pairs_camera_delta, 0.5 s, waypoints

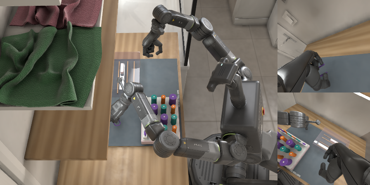R 83 -184 1612, 37 71 60, -93 27 26, 5, tips 17 32 106, 18 61 108, 6 43 74, -10 40 66, -22 39 59. L -129 134 1635, -5 60 80, 84 -41 36, 17, tips 17 -24 107, 17 -68 108, 6 -43 65, -10 -41 58, -21 -40 53. Base. Camera 2328, -3 -55 -83

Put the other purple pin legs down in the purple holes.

R: position x=+0 y=-1 z=+0 thumb thumb_x=+1 thumb_y=+0 thumb_z=+0 index index_x=+0 index_y=-1 index_z=+0 middle middle_x=+0 middle_y=+0 middle_z=-1 little little_x=+0 little_y=+0 little_z=-1 | L: position x=+48 y=-59 z=+2 rotation rx=-21.3 ry=+7.1 rz=+23.3 grip=-15 thumb thumb_x=+0 thumb_y=-5 thumb_z=-2 index index_x=+1 index_y=+8 index_z=-3 middle middle_x=+0 middle_y=-2 middle_z=-3 ring ring_x=-1 ring_y=-3 ring_z=-2 little little_x=+0 little_y=-2 little_z=-2 | base forward=+0 left=+0 turn_left=+0.0
